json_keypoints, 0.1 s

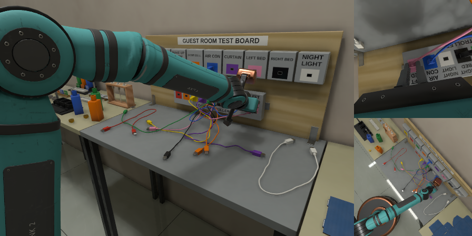R 881 161 113, 79 29 -54, -34 94 0, 16. Camera 208 -393 446, 47 79 -39, 85 -53 -5
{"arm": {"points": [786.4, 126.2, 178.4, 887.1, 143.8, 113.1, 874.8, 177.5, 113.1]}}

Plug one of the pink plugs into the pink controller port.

{"arm": {"points": [790.8, 127.5, 179.0, 888.7, 152.7, 113.6, 881.9, 171.4, 113.6]}}
